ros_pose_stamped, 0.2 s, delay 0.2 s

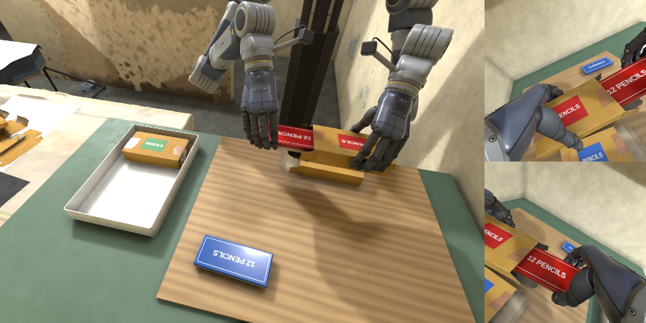R 487 -93 186, 1 24 -97, 100 9 4, 65, tips 15 7 125, 20 87 126, 4 87 126, -12 86 122, -28 83 109. L 483 96 174, -1 -29 -96, -100 1 0, 90, tips 17 9 124, 21 -96 125, 3 -96 126, -13 -95 122, -28 -103 103. Base. Camera 919 -87 547, -67 -12 -74, -20 98 3
right_pose: {position: {x: 0.4870, y: -0.0932, z: 0.1861}, orientation: {x: -0.668, y: -0.734, z: -0.094, w: 0.077}}
right_gripper: {position: 0.0652}
right_thumb: {thumb_x: 0.0152, thumb_y: 0.0066, thumb_z: 0.1246}
right_index: {index_x: 0.0204, index_y: 0.0868, index_z: 0.1256}
right_middle: {middle_x: 0.0045, middle_y: 0.0866, middle_z: 0.1255}
right_ring: {ring_x: -0.0124, ring_y: 0.0857, ring_z: 0.1215}
right_little: {little_x: -0.0276, little_y: 0.0833, little_z: 0.1093}
left_pose: {position: {x: 0.4828, y: 0.0965, z: 0.1736}, orientation: {x: 0.698, y: -0.701, z: 0.103, w: 0.107}}
left_gripper: {position: 0.0903}
left_thumb: {thumb_x: 0.0169, thumb_y: 0.0095, thumb_z: 0.1240}
left_index: {index_x: 0.0214, index_y: -0.0958, index_z: 0.1254}
left_middle: {middle_x: 0.0034, middle_y: -0.0959, middle_z: 0.1256}
left_ring: {ring_x: -0.0126, ring_y: -0.0952, ring_z: 0.1216}
left_little: {little_x: -0.0283, little_y: -0.1033, little_z: 0.1028}
base: {forward: 0.0000, left: 0.0000, turn_left: 0.000}

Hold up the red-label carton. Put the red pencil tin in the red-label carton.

right_pose: {position: {x: 0.4857, y: -0.0423, z: 0.1796}, orientation: {x: -0.668, y: -0.734, z: -0.095, w: 0.077}}
right_gripper: {position: 0.0505}
right_thumb: {thumb_x: 0.0150, thumb_y: 0.0245, thumb_z: 0.1236}
right_index: {index_x: 0.0210, index_y: 0.0773, index_z: 0.1255}
right_middle: {middle_x: 0.0049, middle_y: 0.0815, middle_z: 0.1253}
right_ring: {ring_x: -0.0127, ring_y: 0.0826, ring_z: 0.1215}
right_little: {little_x: -0.0277, little_y: 0.0841, little_z: 0.1093}
left_pose: {position: {x: 0.4829, y: 0.0970, z: 0.1736}, orientation: {x: 0.698, y: -0.701, z: 0.103, w: 0.107}}
left_gripper: {position: 0.0748}
left_thumb: {thumb_x: 0.0160, thumb_y: -0.0053, thumb_z: 0.1272}
left_index: {index_x: 0.0217, index_y: -0.0871, index_z: 0.1264}
left_middle: {middle_x: 0.0030, middle_y: -0.0909, middle_z: 0.1256}
left_ring: {ring_x: -0.0125, ring_y: -0.0914, ring_z: 0.1218}
left_little: {little_x: -0.0284, little_y: -0.1033, little_z: 0.1027}
